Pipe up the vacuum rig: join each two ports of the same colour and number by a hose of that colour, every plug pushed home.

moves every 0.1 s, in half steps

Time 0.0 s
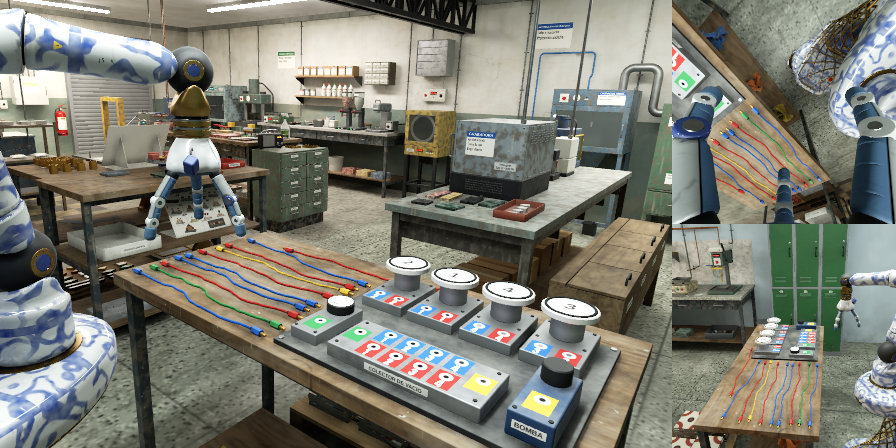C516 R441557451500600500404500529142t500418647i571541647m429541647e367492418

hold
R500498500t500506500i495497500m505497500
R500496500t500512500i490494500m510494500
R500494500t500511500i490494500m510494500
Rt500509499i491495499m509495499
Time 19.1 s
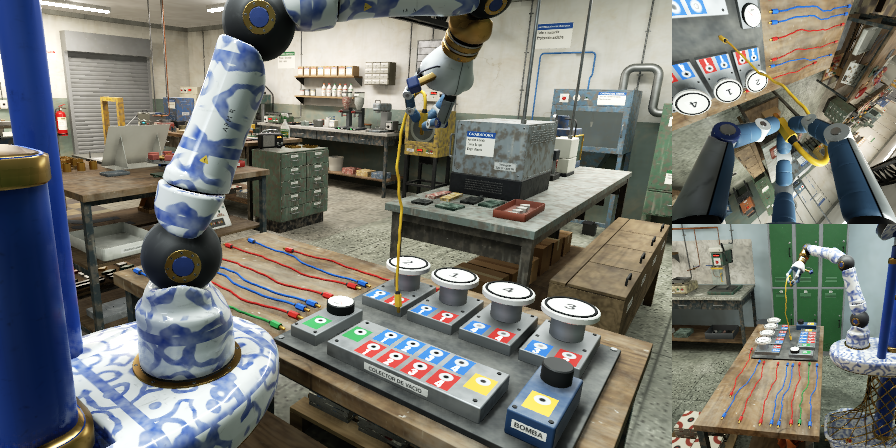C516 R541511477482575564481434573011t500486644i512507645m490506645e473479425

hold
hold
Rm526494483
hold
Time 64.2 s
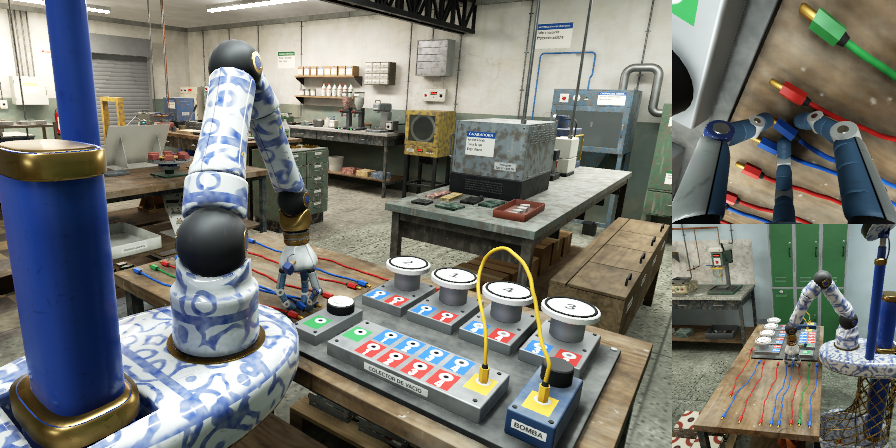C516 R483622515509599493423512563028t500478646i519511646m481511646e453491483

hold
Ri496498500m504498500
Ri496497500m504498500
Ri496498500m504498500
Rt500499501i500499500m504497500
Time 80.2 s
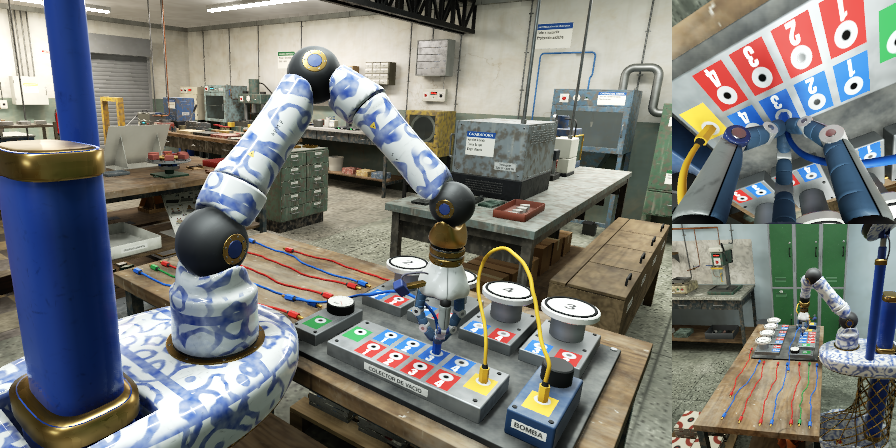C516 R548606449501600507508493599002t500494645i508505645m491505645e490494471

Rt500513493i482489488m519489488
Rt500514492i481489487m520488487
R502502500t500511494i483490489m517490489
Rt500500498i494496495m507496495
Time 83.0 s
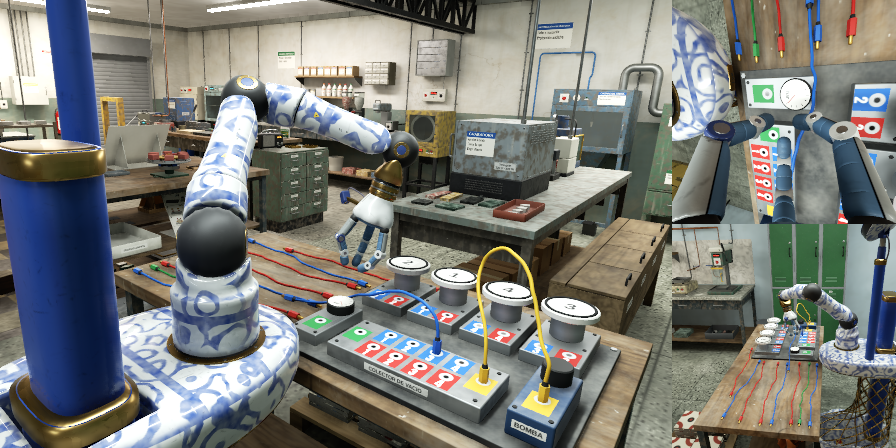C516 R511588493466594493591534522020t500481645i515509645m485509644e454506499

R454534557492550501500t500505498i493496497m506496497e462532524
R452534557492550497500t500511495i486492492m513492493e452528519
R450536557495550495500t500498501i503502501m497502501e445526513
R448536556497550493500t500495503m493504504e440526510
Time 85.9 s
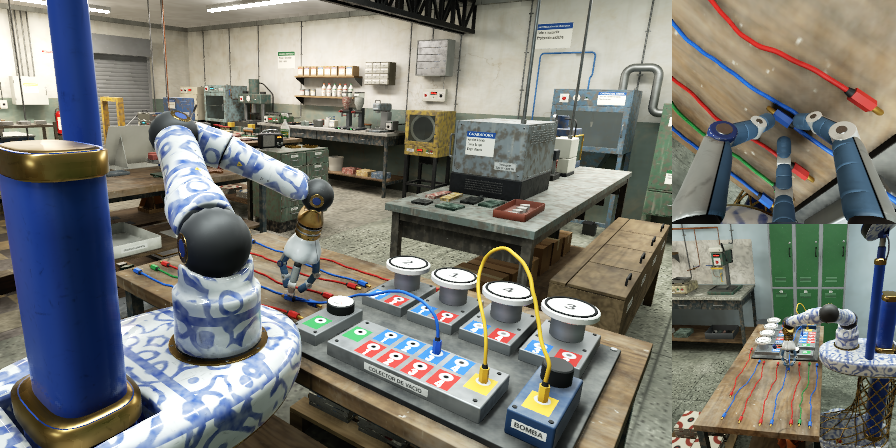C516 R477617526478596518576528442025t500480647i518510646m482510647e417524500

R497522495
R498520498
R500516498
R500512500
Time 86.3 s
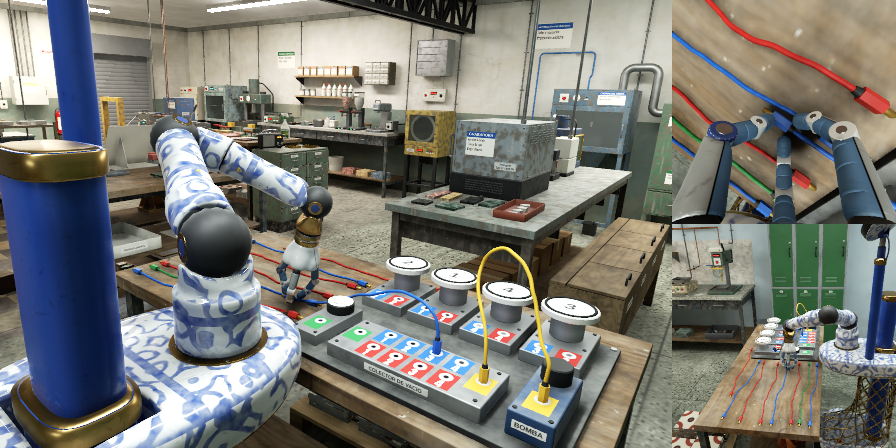C516 R476621525478596517576528441025t500480647i517510646m482510647e417526501

R500508500
R495506503
R491504505i501501501e492508499
hold
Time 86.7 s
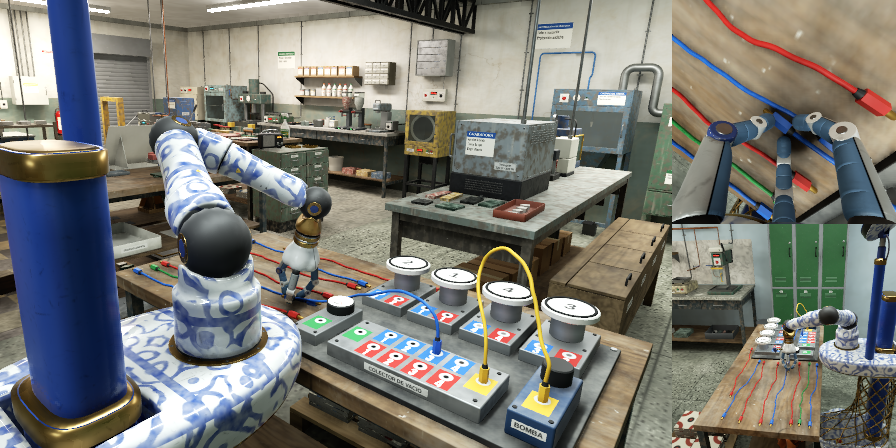C516 R476621526479596517576527441024t500480647i517510646m482510647e417526501

Ri502500502
hold
hold
R495506503501500504500t500503500i500499501m503498500
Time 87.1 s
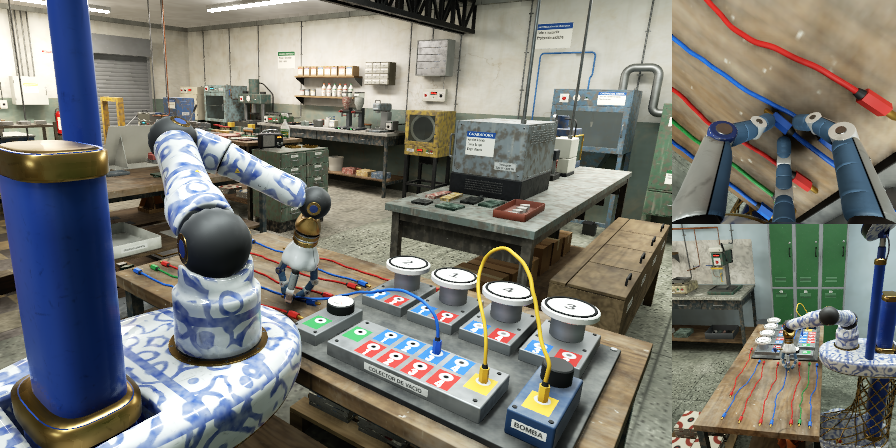C516 R476621526479596517576528441024t500480647i516511646m482510647e416527501

R493506505505500509500t500505500i497497501m504498500
R491508505506500511500t500505500m504498500
R491508505506498511500t500501500i502499501m505497500
R489510506506498511500t500502499i499498500m503498499
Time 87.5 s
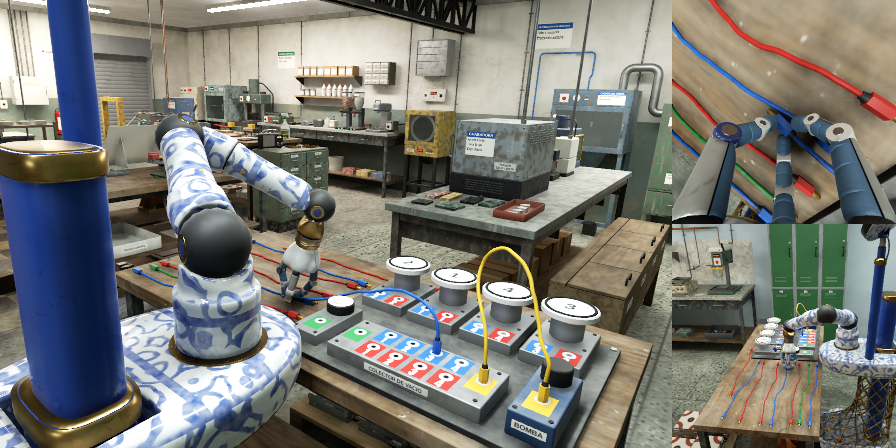C516 R475621527473594522574535442018t500483647i514510646m485508647e420525502

R489510506507500509500t500507497i493495497m509495496
R491508505505500507500t500509496i492494496m510494494
R493508503i491494496m511494494
Rt500508496i491493496m511495494
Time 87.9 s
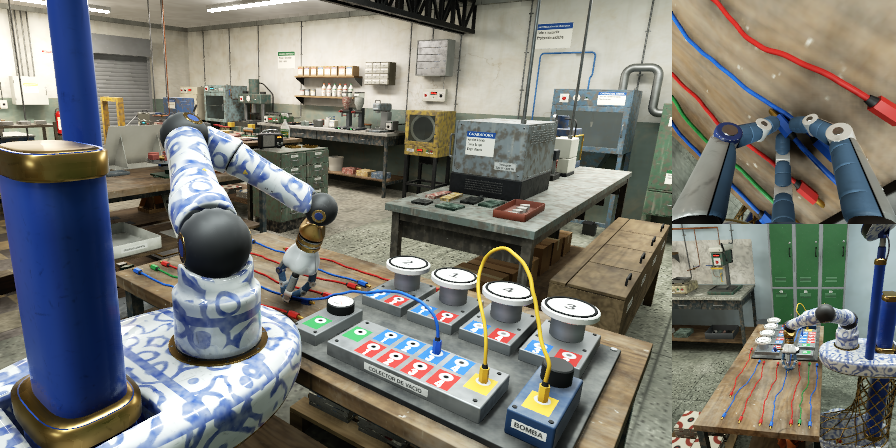C516 R474621527470592525573539443013t500486646i512508644m487506646e422525503

Rt500509496i490493496m512495494
Rt500510496i489493495m513494493
R496504501t500511495i488492494m514494492
R496502501i487491493m515493491
R496496501t500512494i486491493m516493491
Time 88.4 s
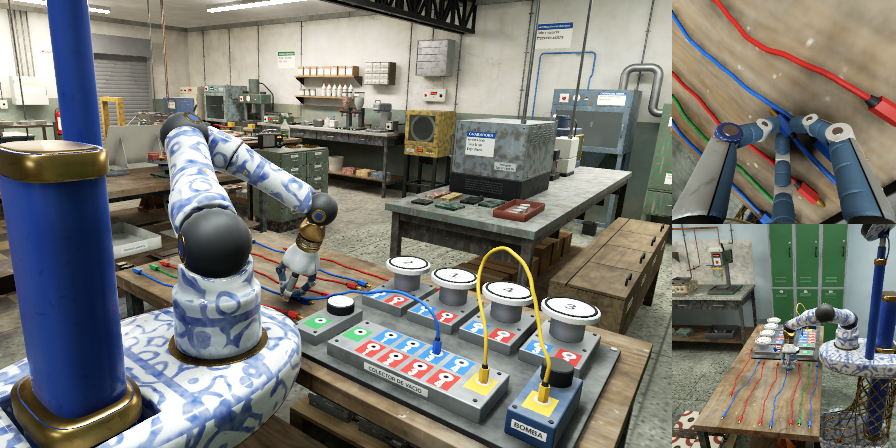C516 R474621527470592525573539443012t500486646i512508644m488505645e422524503

R498488502i485490492m516493491
R498480500t500513493i484490491m517493490e495494495
R500476500
R500480500i483491490
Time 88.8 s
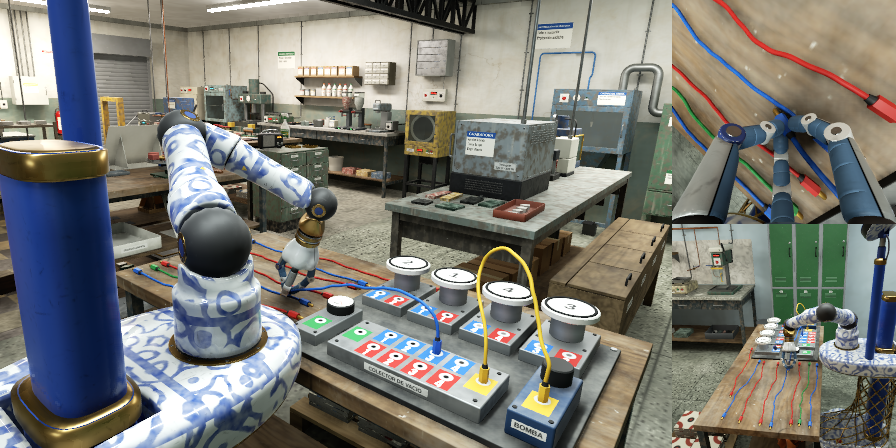C516 R473618527469592524573539443007t500492643i513507645m488502645e421523502

hold
hold
Ri484491491m516495491
Rt500503498i492496496m508498496
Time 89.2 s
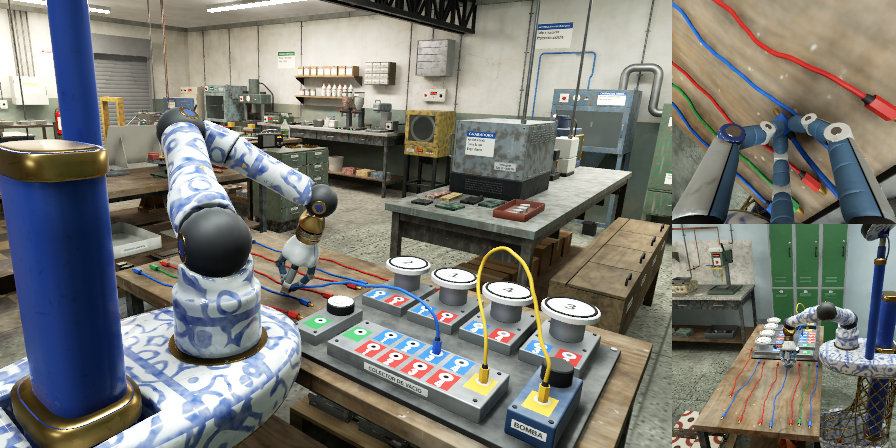C516 R473616527469592524573539443007t500492643i513507645m488502645e421522501

Rt500499500i500500501m500501500
Ri501500500m499501500
Rt500498500i501501499m499501500
Rt500498500i501501499m499501500
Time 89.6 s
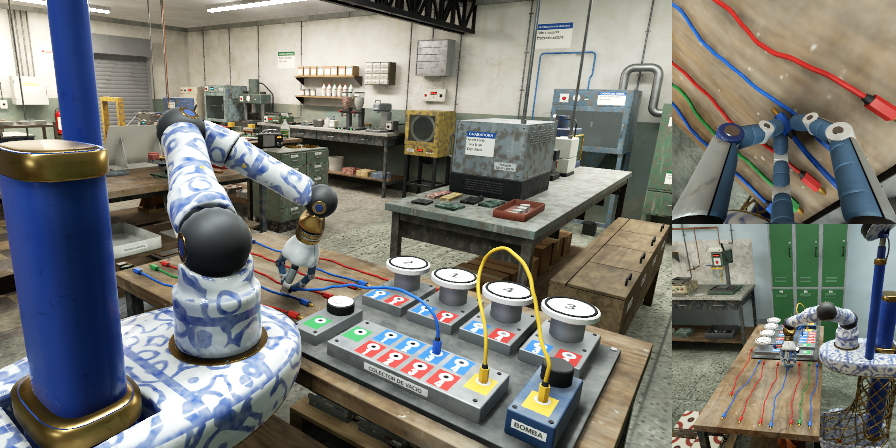C516 R473616527469592524573539443011t500490643i515508646m486503645e421522501

Rt500496500i502501499m497502499
Rt500489502i507504501m493506501
Rt500488503m493507501
Rt500490503m495507502
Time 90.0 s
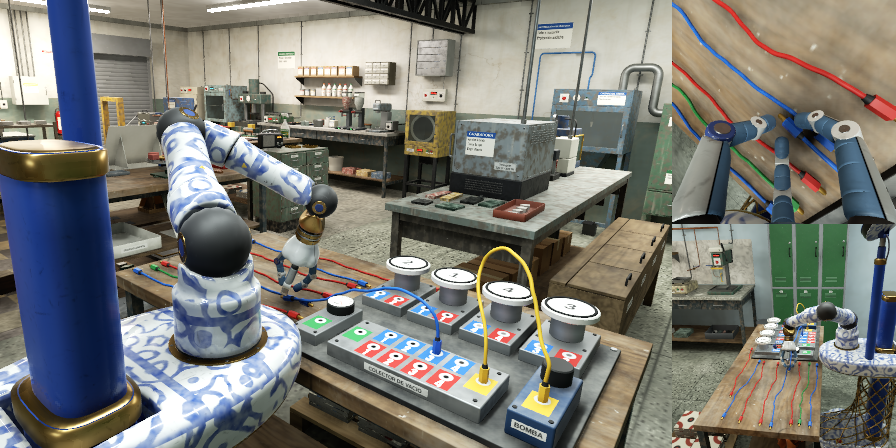C516 R473616527469592524573539443028t500479645i520511646m480509646e421522501

Rm497504501
Rt500497501
Rm499501500
hold
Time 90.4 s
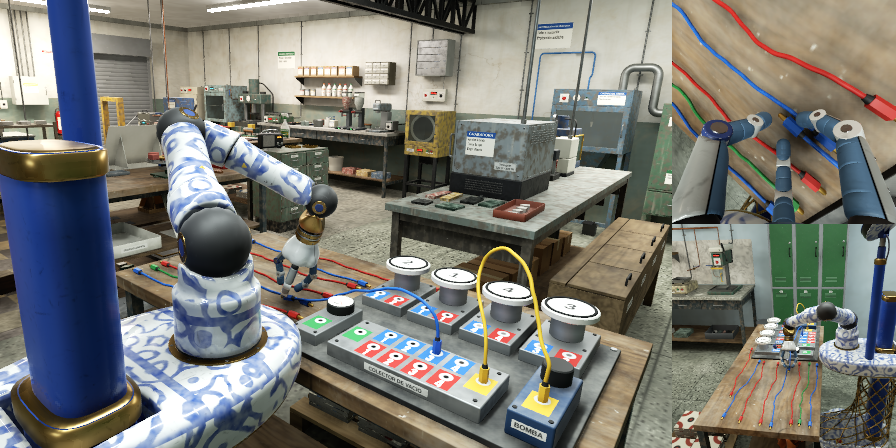C516 R473616527469592524573539443033t500475647i522512646m479512646e421522501

Rm500501500
hold
R500498500
R500494500498500498500
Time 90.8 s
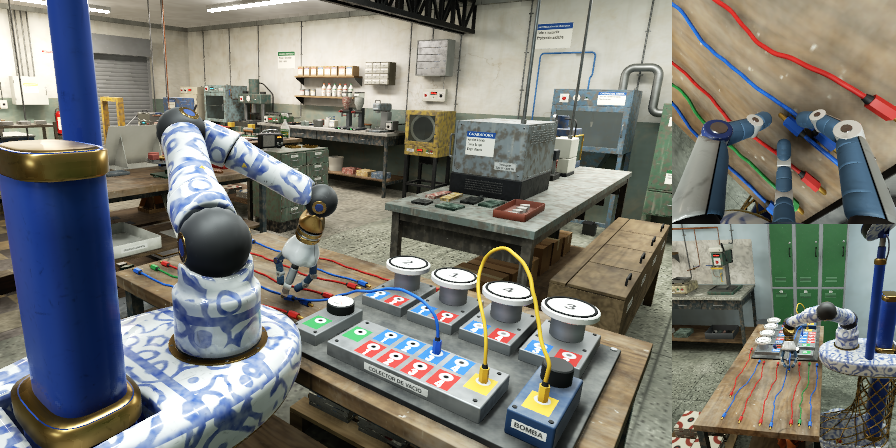C516 R473616527469592524573539443033t500475647i522512646m479512646e421522501

R500490500497500495500
R500486502495500493500
R502486500493500493500t500504500i497499500m503498500
R506494499493498493500t500506498i493497498m506496498
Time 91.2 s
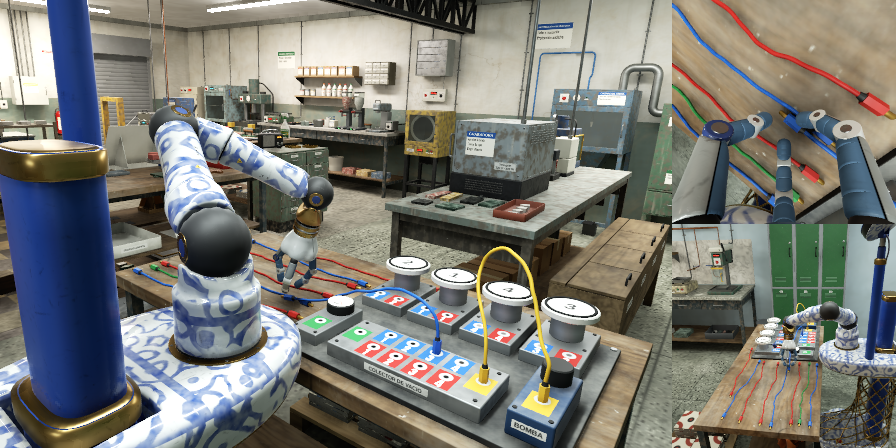C516 R474614527474594520574533442030t500477647i520512646m480512646e418521499

R512502498495498493500t500501500i500500501m500500501
R514506498495500495500t500502499i498499499m502499499
R512506498495500495500t500513494i484491491m516491491
R508504499t500499500i499500500m501500500
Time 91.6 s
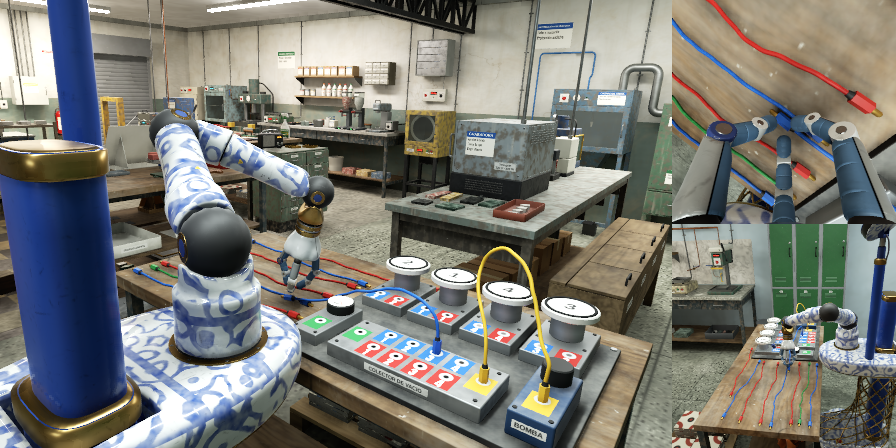C516 R477615527477596517576528441010t500486643i511507642m489506642e418523500

R506502499498500498500t500506498i490494496m510494496
Rt500493504i508504505m492505505
hold
hold
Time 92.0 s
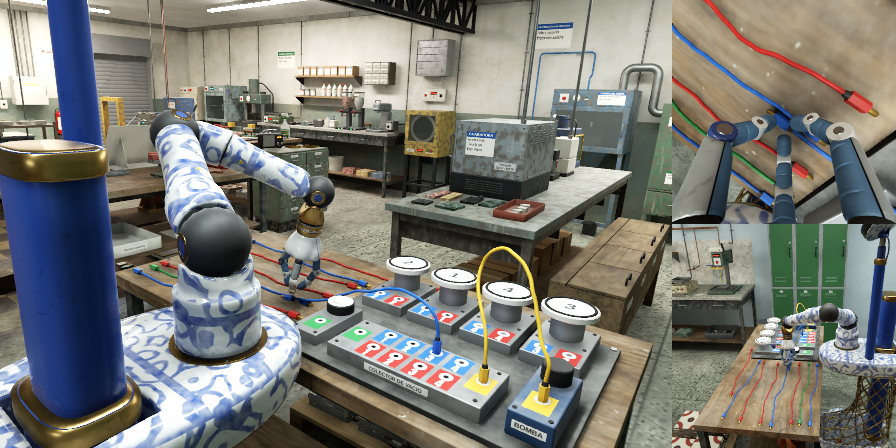C516 R477615527478596516576527441021t500480646i516509646m484509646e418523500

R498506498500494500500
R499510496502488500500
R499514496502484500500e503512507
R500514498500484500500
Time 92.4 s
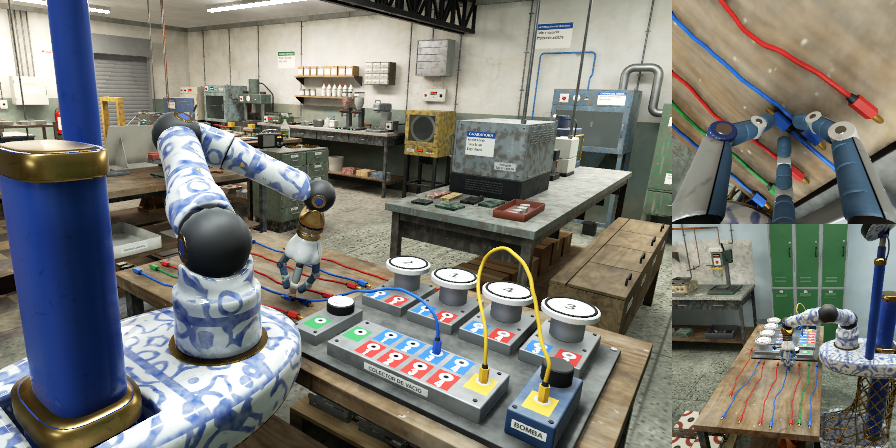C516 R477617526477596515581528448025t500479647i517510647m482510647e418524501

R500516498500490500500
R500514500
R500512500
R500506500
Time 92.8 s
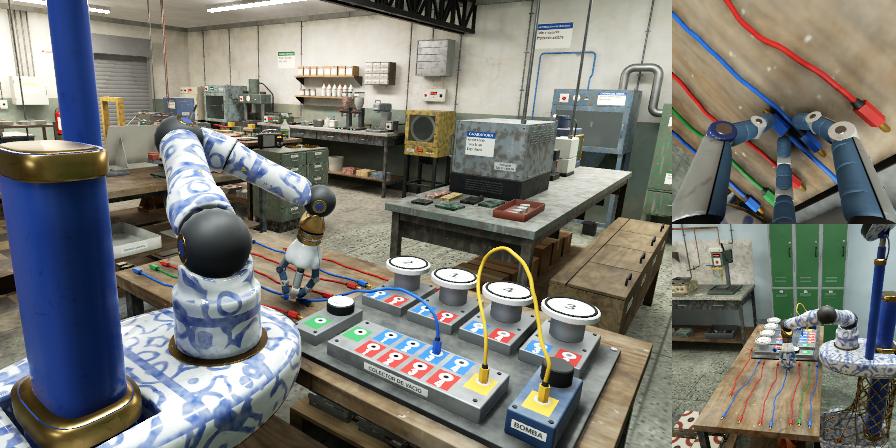C516 R477620526476596514582528451025t500479647i517510647m482510647e419526502

R498502502
R493500503
hold
hold
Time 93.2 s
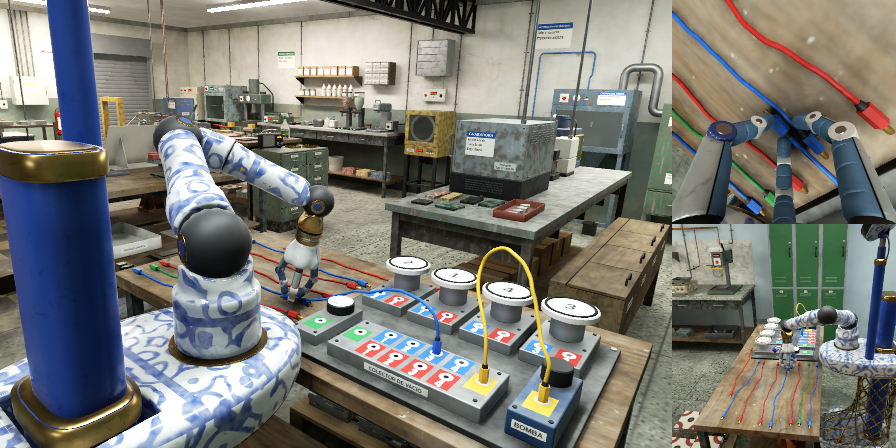C516 R476620527476596514582528451025t500479647i517510647m482511647e419526502

hold
R498500502502500502500t500503500i497499500m502498500
R495502503505500507500t500505500i496498500m504497500
R495502503507500509500t500505500i495497500
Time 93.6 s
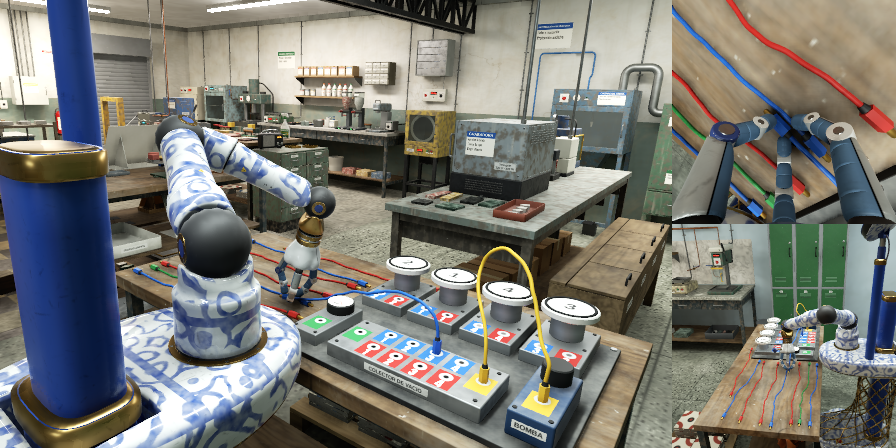C516 R475621527473595517581531451021t500482647i515509647m484510647e420526502

R495502503506500511500t500506500i495497500m500500499
R495502503507500509500t500506499i495497500m499500499
R495502503505500509500t500507499i495497499
R496502501t500502499i495497499
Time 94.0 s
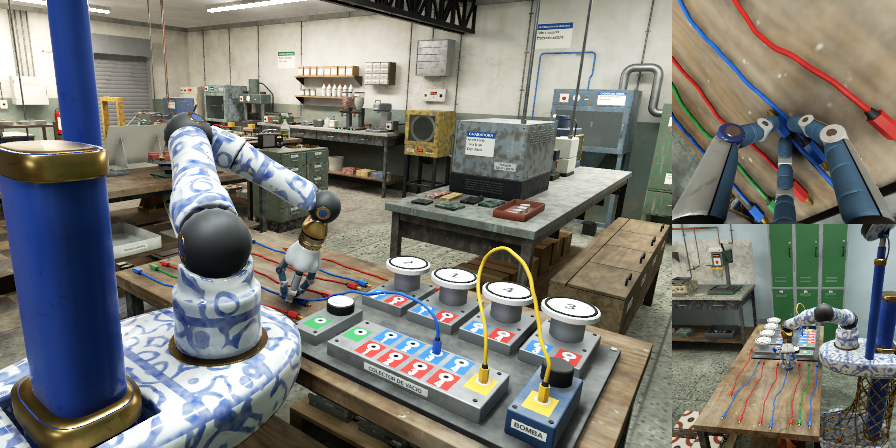C516 R474621528467592520579539453016t500486647i510506647m482512647e424524503

R498502500502500502500i495497499
R500502500i495497500
Rt500502499i499499499
Rt500506498i494496496m507495497
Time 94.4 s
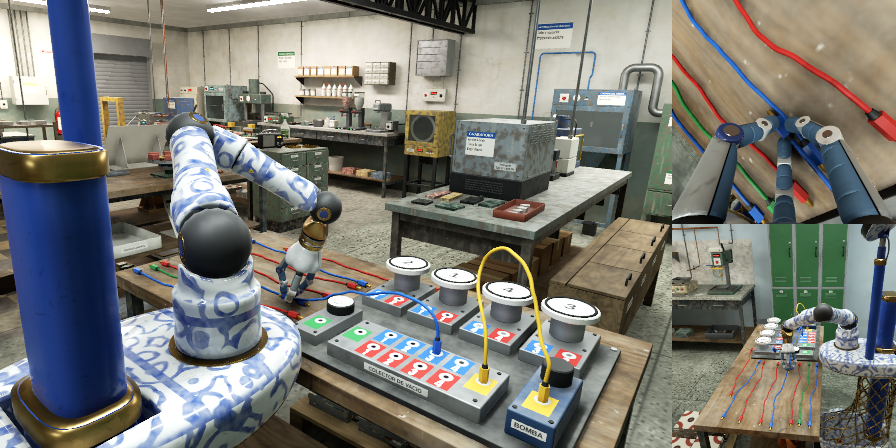C516 R474621528467592521579539453015t500485647i508505647m481512647e424524504

R498500500t500512495i488493492m514491494
R500496500t500517492i481489487m520488489
R500490500t500517491i481489487e494502499
R500484500m519488489
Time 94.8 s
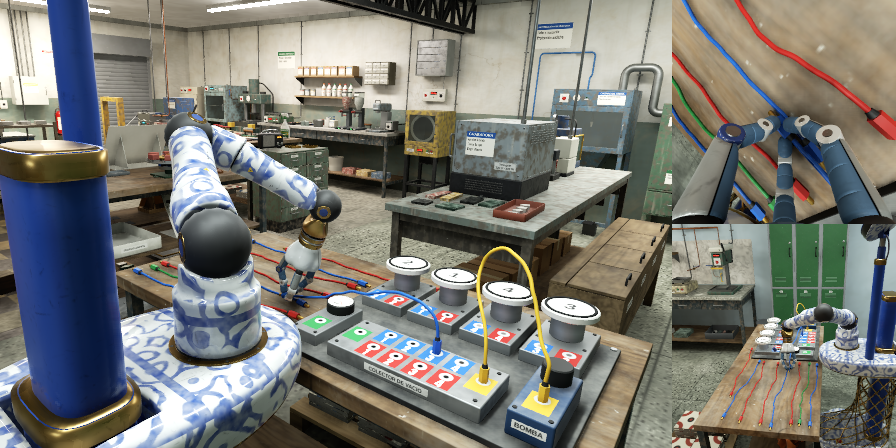C516 R474619528467592521579539453012t500486647i508503646m484511646e424524503

R500478500
R500476500
R500480500
hold
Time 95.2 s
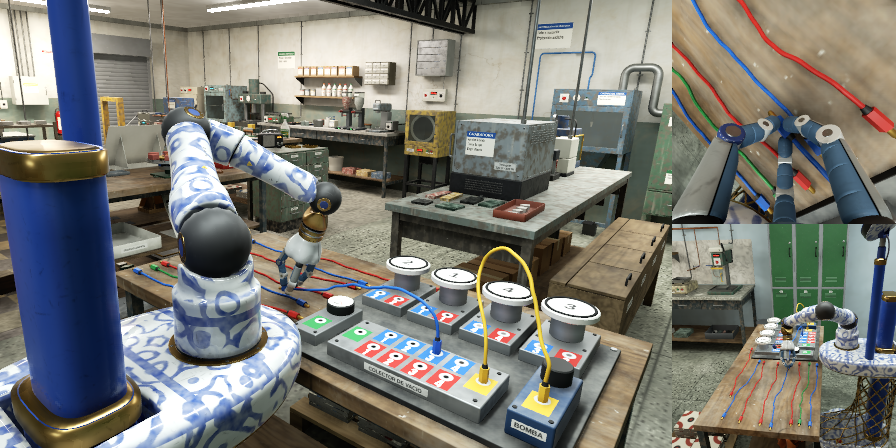C516 R474615528467592521579539453012t500486647i508503646m484511646e423522502

hold
R500498498
R503492494
R504482488
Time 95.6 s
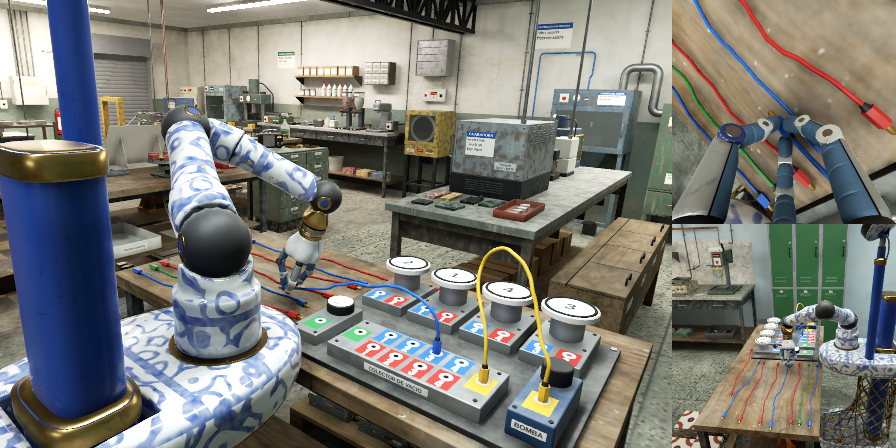C516 R474614527467592521579539453012t500486647i508503646m484511646e423521502

R510470473
R515458456e504474487
R521446433e507466481
R528438417e516456478
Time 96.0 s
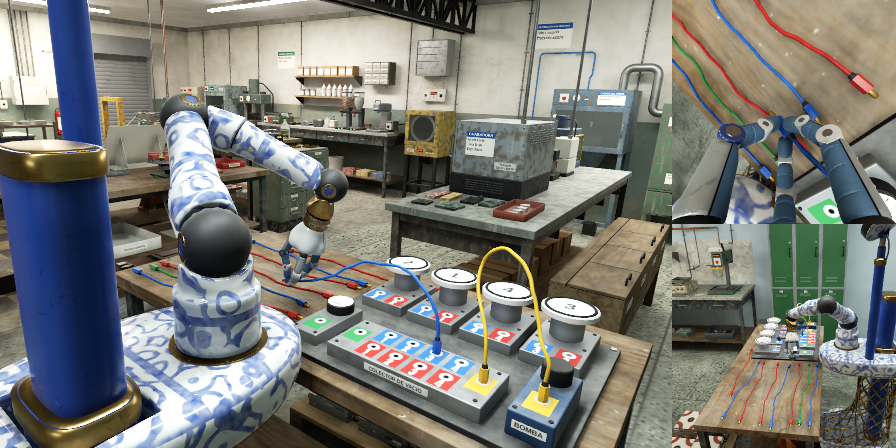C516 R478605516467592521579539453012t500486647i508502646m484511646e424515498

R536432407e524452476
R541428401e532452475
R544426402496498499500e536454476
R546426404e540456476
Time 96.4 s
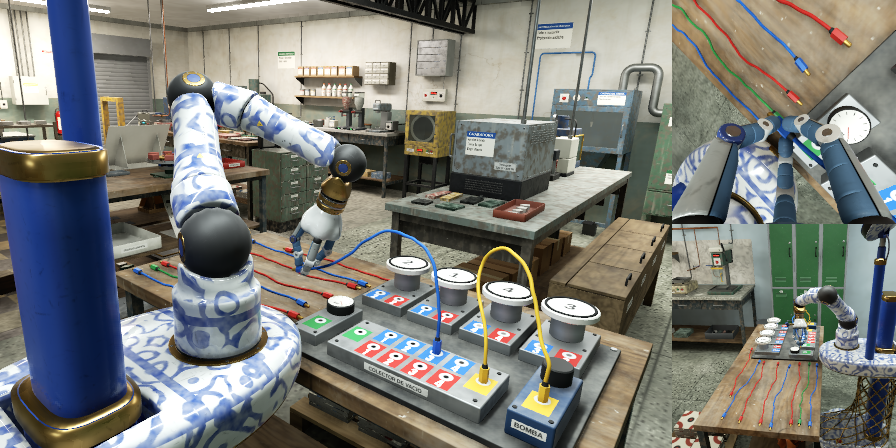C516 R486590496467592521579539453011t500486647i509501646m485511645e430505493

R551424409490492498500i480493487m516488491e546464481
R555422414484486499500e547472485
R560422421477482504500e558478491
R563424423472480510500e570482493
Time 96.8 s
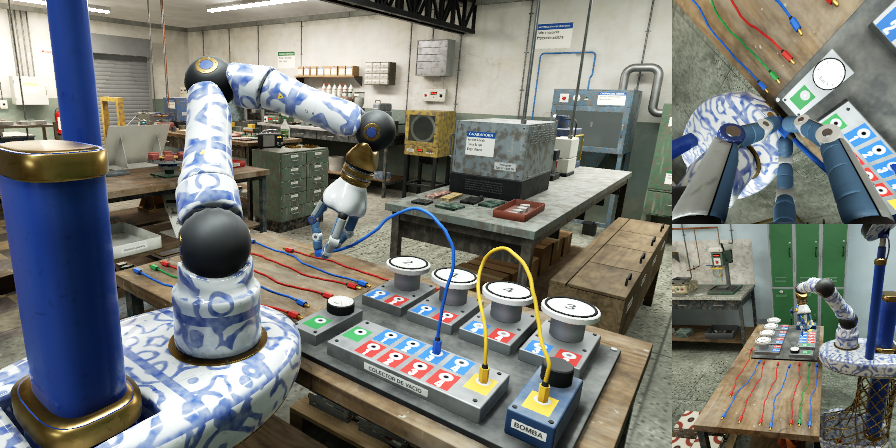C516 R498573478465593507583535457011t500486647i509501646m485511646e440498489

R569426428469478513500e580486497
R570428434467476515500e585492500
R573430441469472517500e587498500
R576432444470470519500e589506498
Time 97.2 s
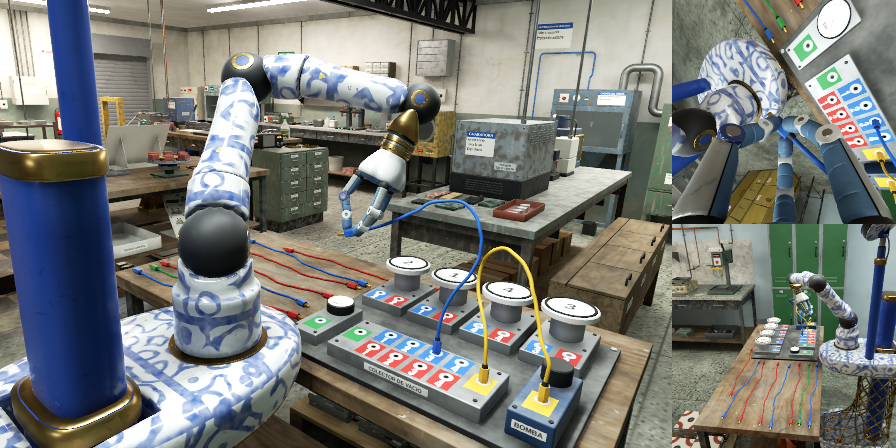C516 R512558464456587481586536465011t500486647i509501646m485511646e457496488

R580434446475468518500i480494488m516487491e590512496
R585436449479468517500
R595440455486466512500
R602446458493466507500
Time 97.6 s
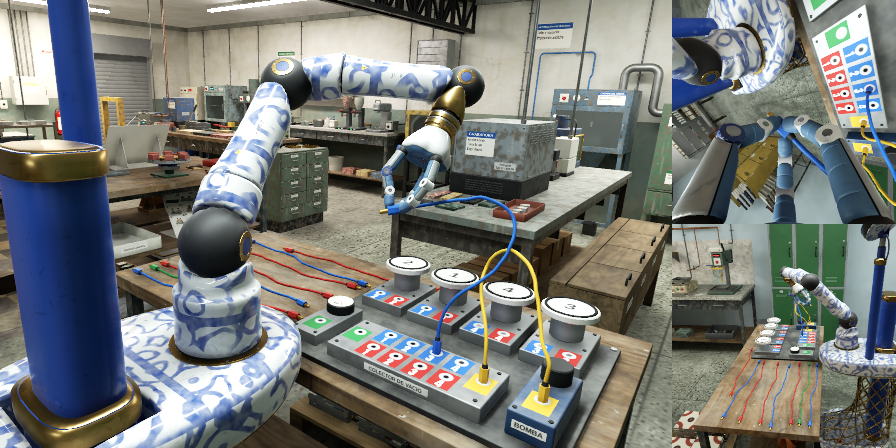C516 R530545453454579459589542480011t500486647i508502646m485511646e476498486

R607456463502466500500
R612470470510466491500e572512469
R611488480517468483500e560510469
R607506489524470478500
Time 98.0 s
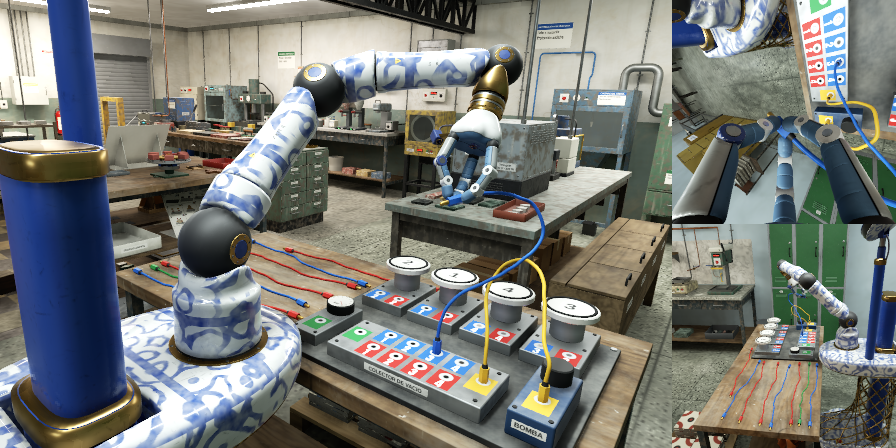C516 R553540447469585457593536504011t500486647i508502646m485511646e491500479

R600526496527472472500
R589540502530474466500
R578550509533476461500
R565554509533478461500
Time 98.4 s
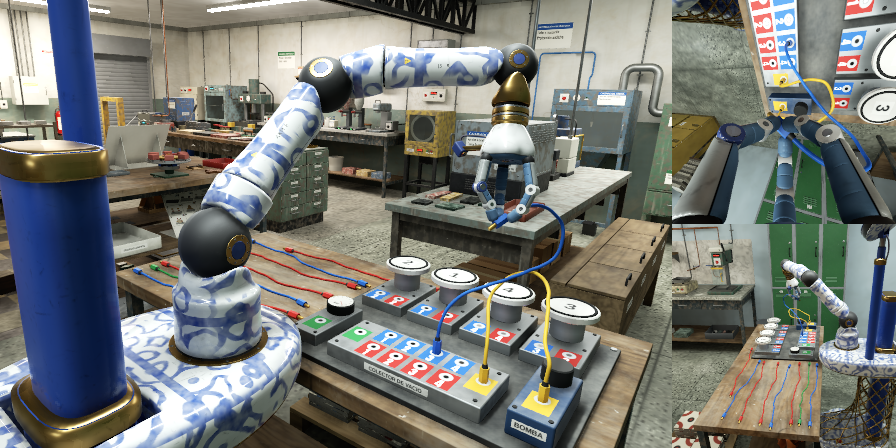C516 R572549448496596474596511526011t500486647i508502646m485511646e494498474

R557560511533480459500
R551566512535482457500e465468480
R546568514535482457500e470468475
R542572513533482457500
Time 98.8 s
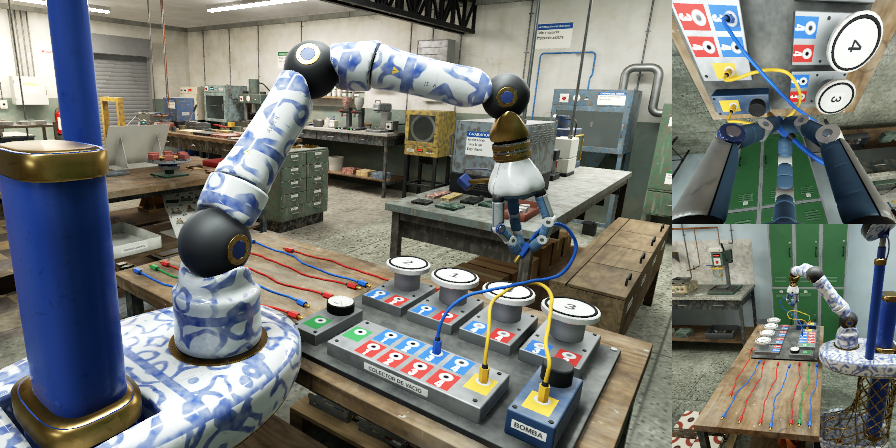C516 R583563451526597499590476537011t500486647i508502646m485511646e488492469

R540578515531484457500
R536582514531486457500
R536588516531486458500
R534594514529486460500t500517491i480495488m516486490
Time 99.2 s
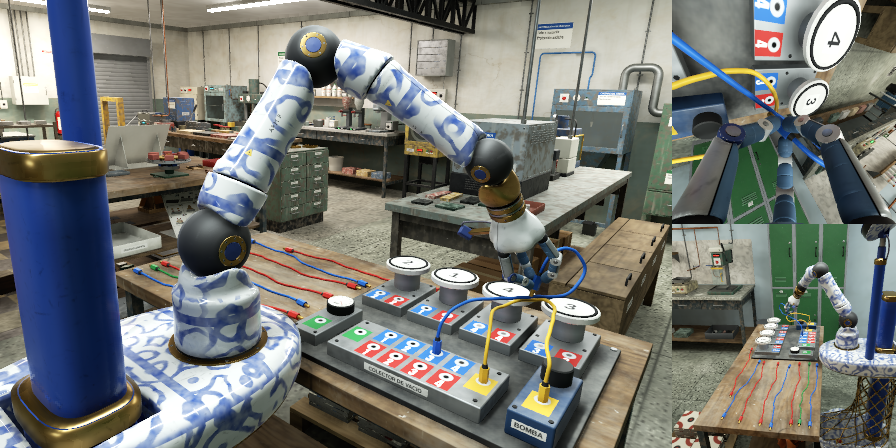C516 R592581455551583523574444537011t500486647i508502646m485511646e490487458

R532598513522486465500
R531600511517488472500
R529590511511492480500
R523574510508496487500i482490488m518494491
